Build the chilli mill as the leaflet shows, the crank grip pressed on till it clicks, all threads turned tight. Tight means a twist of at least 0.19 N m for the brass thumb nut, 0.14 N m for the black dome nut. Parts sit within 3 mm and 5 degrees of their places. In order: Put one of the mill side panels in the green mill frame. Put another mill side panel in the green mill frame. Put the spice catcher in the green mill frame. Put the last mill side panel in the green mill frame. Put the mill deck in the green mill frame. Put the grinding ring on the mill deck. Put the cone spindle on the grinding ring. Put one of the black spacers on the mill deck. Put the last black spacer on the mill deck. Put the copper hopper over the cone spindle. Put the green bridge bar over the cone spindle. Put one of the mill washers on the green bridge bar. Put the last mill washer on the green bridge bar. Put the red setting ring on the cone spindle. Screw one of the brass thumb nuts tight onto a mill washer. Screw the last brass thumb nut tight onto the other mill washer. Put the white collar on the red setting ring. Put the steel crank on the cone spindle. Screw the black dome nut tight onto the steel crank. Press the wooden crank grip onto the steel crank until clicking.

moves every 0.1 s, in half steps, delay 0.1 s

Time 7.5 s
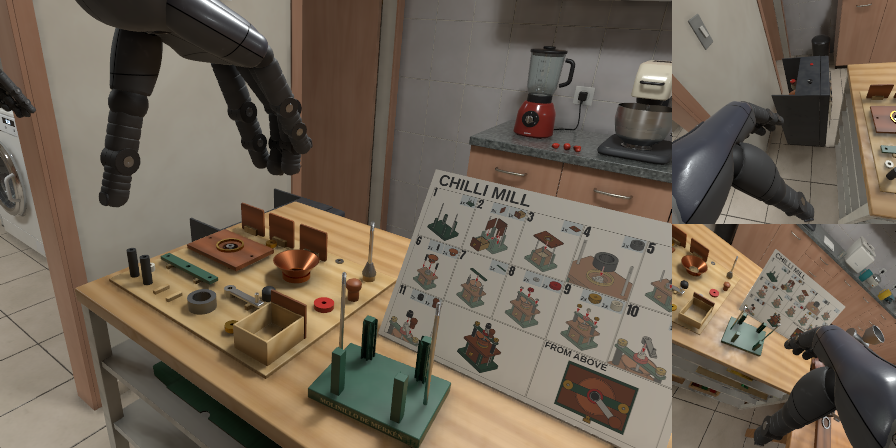C523 R475526332500600500569500572096t515488623i521606624m504606625r487607622l472604602e452522251 L340551483542591493482500402096t515512623i521394624m504394625r487393622l472396602e267544412

B548495457
B551494453
B553494451
B554493450
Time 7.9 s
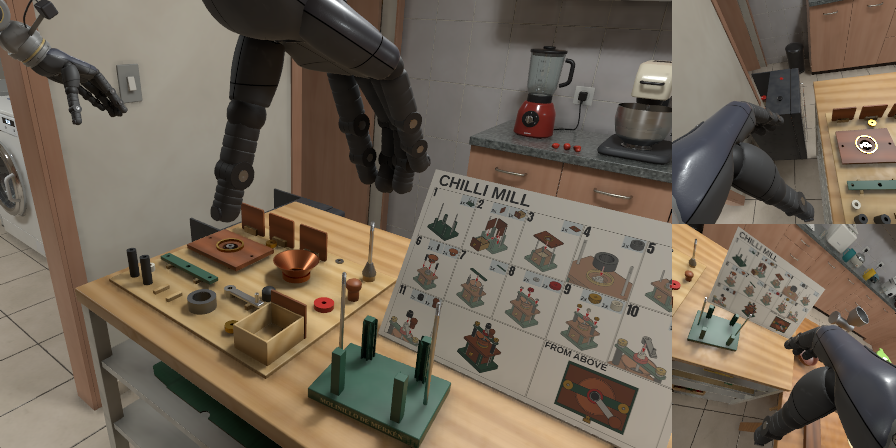C523 R495527327500600500578500563096t515488623i521606624m504606625r487607622l472604602e460522249 L381551494540591487470500405096t515512623i521394624m504394625r487393622l472396602e298544433

B555493450
B554494451
B552495453
B548495456
